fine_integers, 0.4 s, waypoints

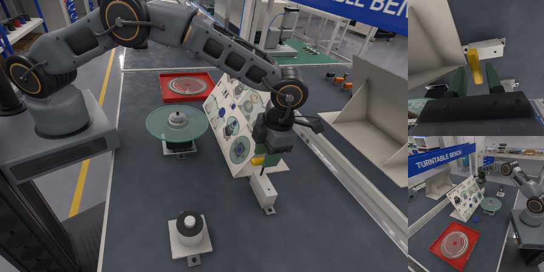R 442 -461 129, 0 0 -100, -39 -92 1, 38. Base. Camera 51 -678 511, 50 60 -63, 80 -60 6
44247,-46141,12899,30720,-6311,-34,3846,0,0,0

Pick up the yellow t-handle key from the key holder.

44290,-46158,11330,30683,-6301,17,3846,1,-1,0
